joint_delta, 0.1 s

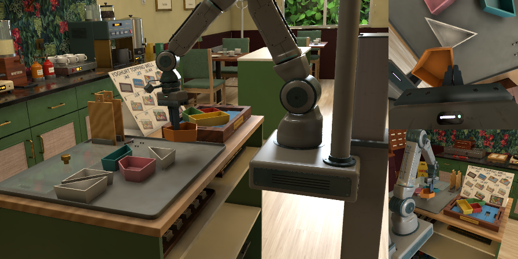R joints 2 21 16 117 -3 47 -52, 464 90 114, -9 4 -99, 91 -40 -10, 3. Torso joints 536. Base. Camera -136 1302 493, 38 -88 -28, -92 -39 -4

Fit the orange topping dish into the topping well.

R554497472496515508482497 B500500500
